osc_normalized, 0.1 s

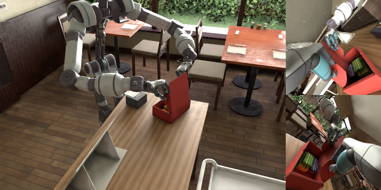R 752 -94 186, 41 38 -83, 5 90 43, 1, tips 21 37 153, 29 58 153, 6 58 153. L 742 85 184, 43 -35 -83, -12 89 -43, 1, tips 21 -35 153, 30 -57 153, 6 -58 153. Base. Camera 1636 -1202 1111, -59 59 -54, 71 70 -1

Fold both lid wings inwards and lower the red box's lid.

[0.000, 0.000, 0.000, -0.007, -0.006, 0.003, 1.00, 0.000, 0.000, 0.000, 0.000, 0.000, 0.000, 0.000, 0.000, 0.000, 0.000, 0.000, 0.000, 0.005, -0.002, -0.003, 1.00, 0.000, 0.000, 0.000, 0.000, 0.000, 0.000, 0.000, 0.000, 0.000, 0.000, 0.000, 0.000]
